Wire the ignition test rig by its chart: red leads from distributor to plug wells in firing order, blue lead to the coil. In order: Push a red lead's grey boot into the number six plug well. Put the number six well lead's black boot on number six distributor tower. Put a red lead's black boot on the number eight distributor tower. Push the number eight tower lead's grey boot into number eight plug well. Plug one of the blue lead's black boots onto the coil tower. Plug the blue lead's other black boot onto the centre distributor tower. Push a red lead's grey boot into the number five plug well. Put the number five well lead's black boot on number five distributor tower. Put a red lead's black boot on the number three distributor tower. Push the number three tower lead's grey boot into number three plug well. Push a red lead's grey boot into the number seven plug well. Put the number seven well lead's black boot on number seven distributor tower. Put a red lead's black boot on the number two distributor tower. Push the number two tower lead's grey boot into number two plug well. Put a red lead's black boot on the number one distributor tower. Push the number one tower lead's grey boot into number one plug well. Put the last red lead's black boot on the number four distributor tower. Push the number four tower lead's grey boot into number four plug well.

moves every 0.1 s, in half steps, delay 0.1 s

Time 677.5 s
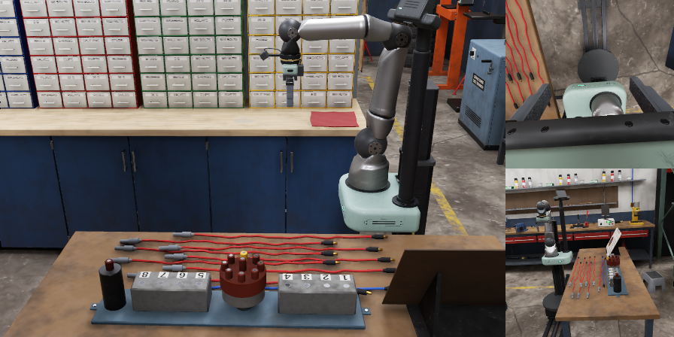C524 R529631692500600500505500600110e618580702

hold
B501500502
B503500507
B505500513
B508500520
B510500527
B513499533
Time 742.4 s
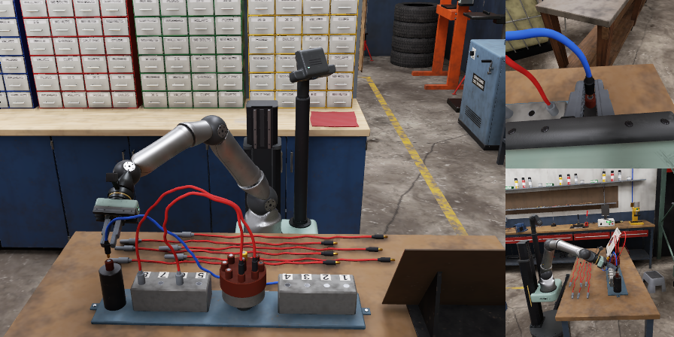C524 R403680543493546412400495506014e464647666

hold
hold
hold
hold
hold
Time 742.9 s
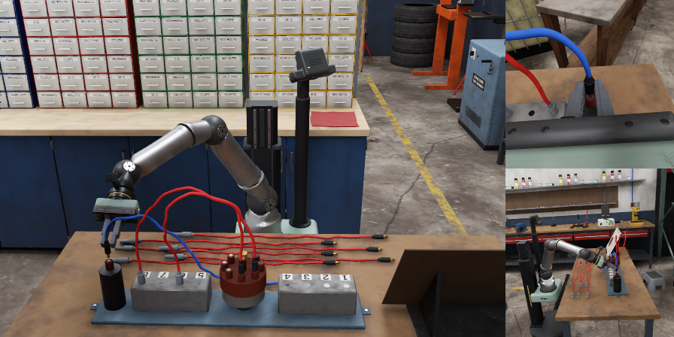C524 R403680543493546412400495506014e464647666

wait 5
R500506500
R502514499
R502518499
R500516500
R498512501502500499500
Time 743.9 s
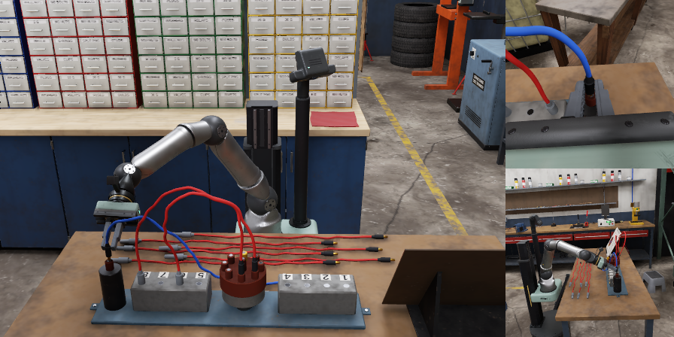C524 R404682543493546411400495506014e463647666

hold
R500506500
hold
R500508500
R500516500
R500526500
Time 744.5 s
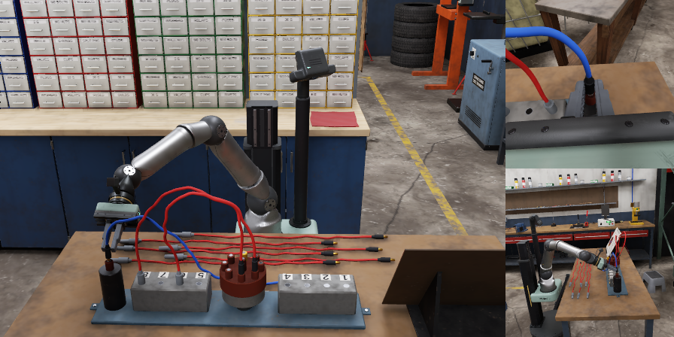C524 R403683543493546411400495506014e463647666

R500530500
R499534498
R499534498
hold
hold
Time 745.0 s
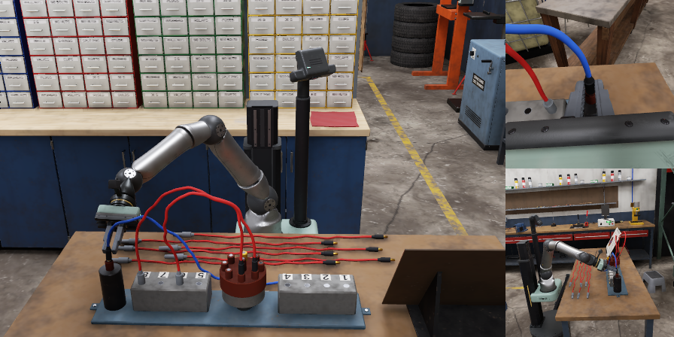C524 R404685543492543410400495506014e462647667

R497536499
R497540499
hold
hold
hold
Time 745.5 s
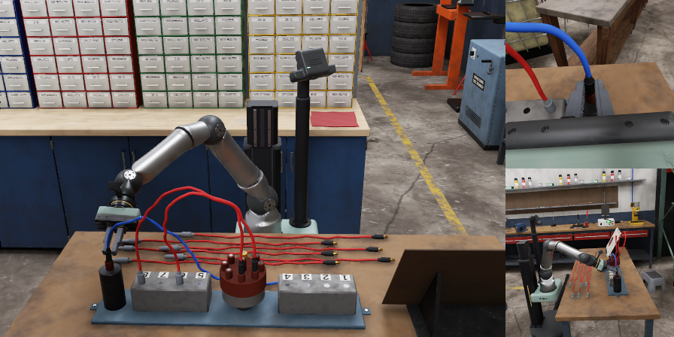C524 R404686543492543410400495506014e462648667

R500524500
R503512501
R503504501
R503498501
R503496501
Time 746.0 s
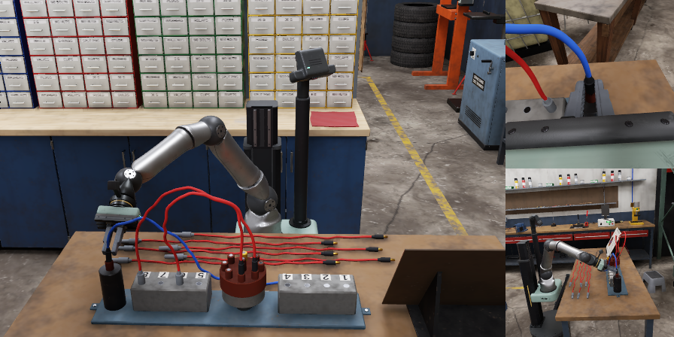C524 R404686543492546412400495506014e463648667

hold
hold
R500500500
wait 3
R501500502500500500512
hold
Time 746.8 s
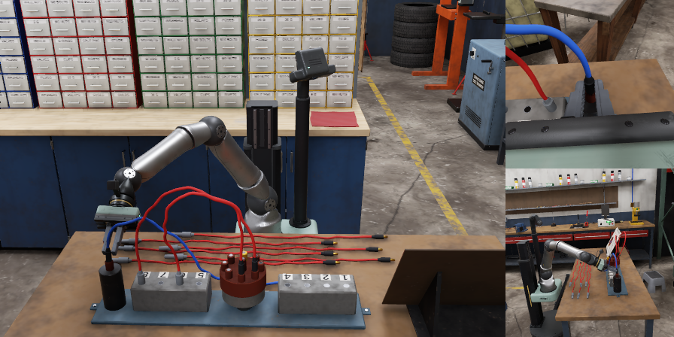C524 R404686543493547412400496506014e463648666

hold
R499500498
R501498502
R502492511
R505484525
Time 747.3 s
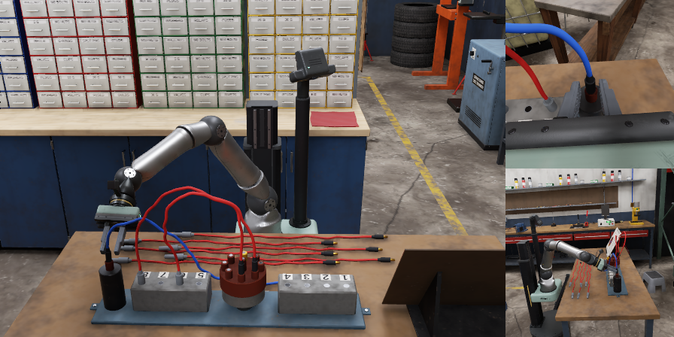C524 R404685543493547412400496506026e463647666

R508478540503502501500
R514474556507506500500
R525470565517514496500
R540472570527522494500
R558478567538530491500
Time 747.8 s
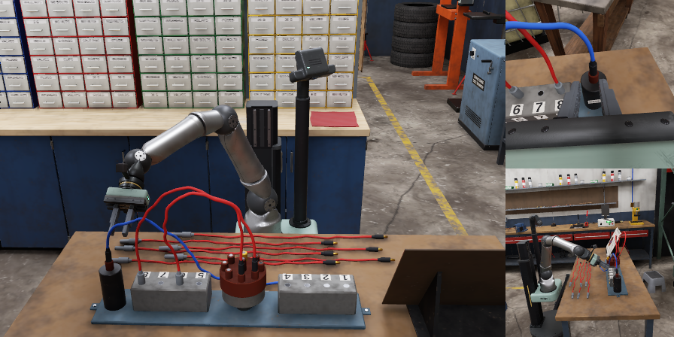C524 R408678557487554417401496513026e473641674

R569486562544536487500
R579496553548540482500
R584506542546542476500
R592518529543542471500
R600528519542542466500
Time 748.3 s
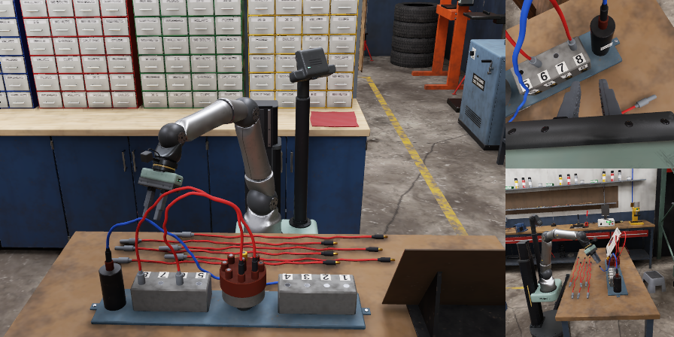C524 R429677572477585452411501545026e490635677

R604534511542542462500
R607536508541542460500
R609536508538540460500
R611534507538540460500
R610532505538540460500
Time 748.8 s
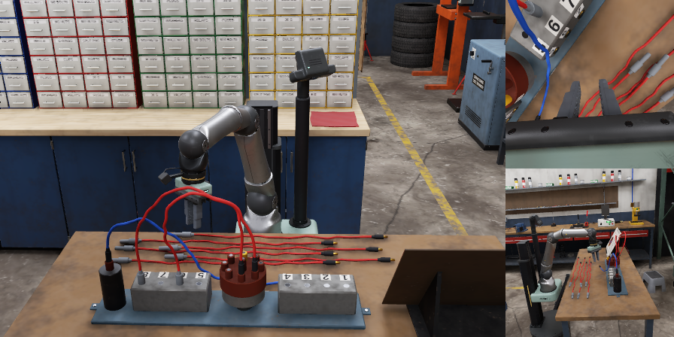C524 R458686575499600492437505577026e490639665

R608532499534540458500
R603532495527542455500
R599534489522542451500
R596534481516542448500
R586534478510542450500
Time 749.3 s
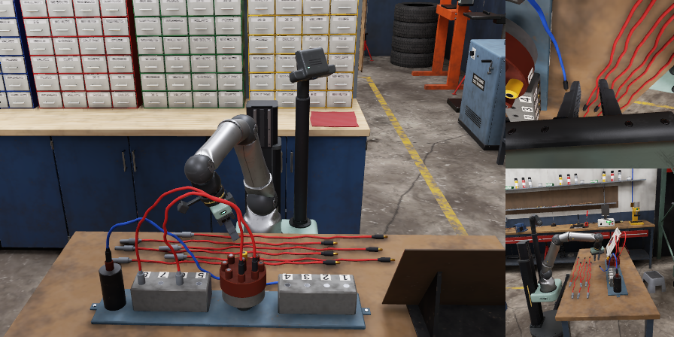C524 R486694574541591511472501596026e489643655

R574530477509538456500
R559522480506530462500
R540516485502522474500
R523510492502514484500
R511504495
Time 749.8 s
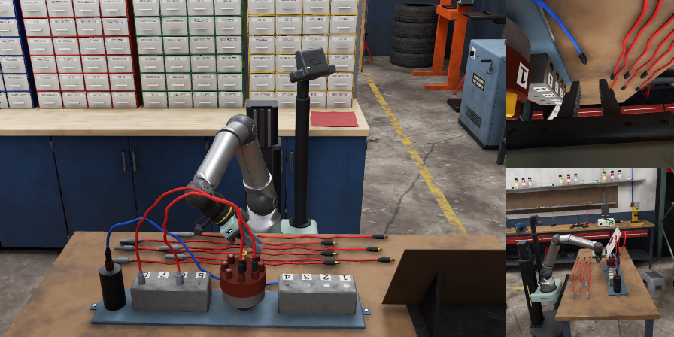C524 R502700570569572500501500600026e488643655

hold
hold
hold
R509510499
R519522497500502500500
R537536494499504498500
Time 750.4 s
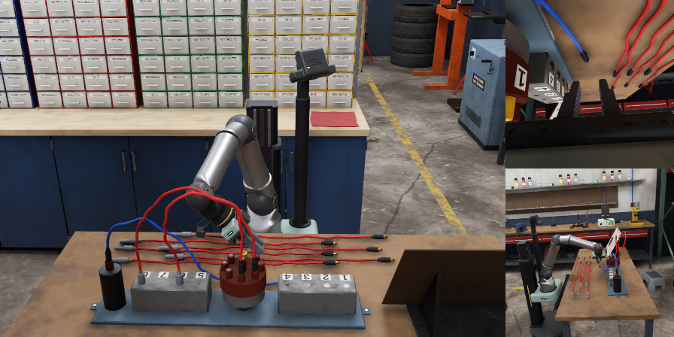C524 R503701569571571499502500600026e488643655

R549548494499506498500e506500501
R555556492498506501500
R555558492498506501500
R553556493500504500500
R546554493500504500500
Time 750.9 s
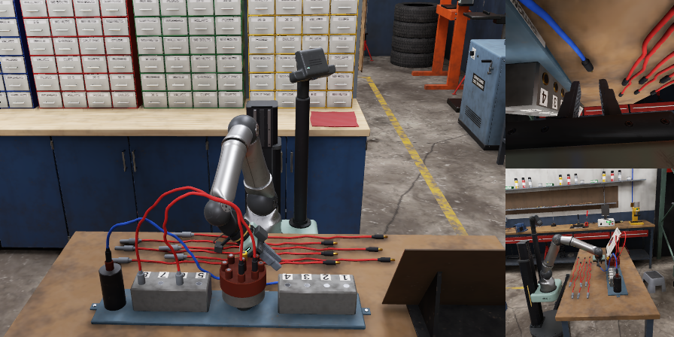C524 R516714567571571495507500600026e490643654

R534546496
R522536500
R509524499
R502514499
R500506500
